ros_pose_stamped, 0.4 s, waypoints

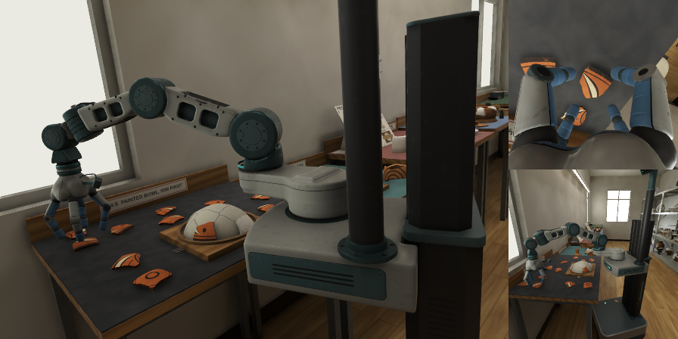R 719 106 49, 0 2 -100, 67 75 1, 86, tips 0 -52 158, 53 0 158, 0 53 157, -53 0 157. Base. Camera -154 677 371, 46 -86 -22, -89 -45 -11
pose: {position: {x: 0.7195, y: 0.1061, z: 0.0494}, orientation: {x: -0.357, y: -0.934, z: -0.006, w: 0.005}}
gripper: {position: 0.0864}
thumb: {thumb_x: 0.0000, thumb_y: -0.0522, thumb_z: 0.1577}
index: {index_x: 0.0526, index_y: 0.0000, index_z: 0.1577}
middle: {middle_x: 0.0000, middle_y: 0.0532, middle_z: 0.1572}
ring: {ring_x: -0.0527, ring_y: 0.0000, ring_z: 0.1575}
base: {forward: 0.0000, left: 0.0000, turn_left: 0.000}

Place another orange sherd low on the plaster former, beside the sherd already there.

pose: {position: {x: 0.7187, y: 0.1067, z: 0.0239}, orientation: {x: -0.358, y: -0.934, z: -0.007, w: 0.005}}
gripper: {position: 0.0717}
thumb: {thumb_x: 0.0000, thumb_y: -0.0443, thumb_z: 0.1577}
index: {index_x: 0.0447, index_y: 0.0000, index_z: 0.1577}
middle: {middle_x: 0.0000, middle_y: 0.0454, middle_z: 0.1572}
ring: {ring_x: -0.0448, ring_y: 0.0000, ring_z: 0.1575}
